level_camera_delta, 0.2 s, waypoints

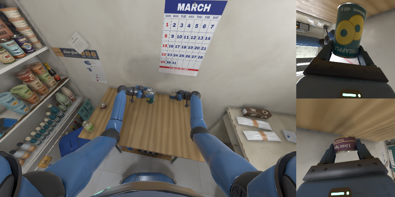R 234 702 652, -50 62 61, -77 0 -64, 64. L 18 593 581, 88 39 29, -32 1 95, 74. Base. Head 0 49. Camera 767, 0 75 66, 100 0 0

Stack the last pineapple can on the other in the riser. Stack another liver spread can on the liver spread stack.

R495470493500503501491 L503466493501483499490 B500500500
